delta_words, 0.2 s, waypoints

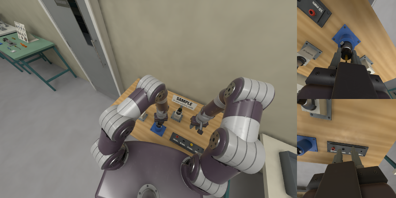R 334 710 279, 0 100 0, 98 0 -19, 30. L 87 745 331, 0 100 -1, -100 0 -6, 33. Base. Camera 881, 0 79 61, 100 0 0

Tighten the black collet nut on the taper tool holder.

R right 0 tipaway 0 L right 0 cw 25 close 33 B501500500
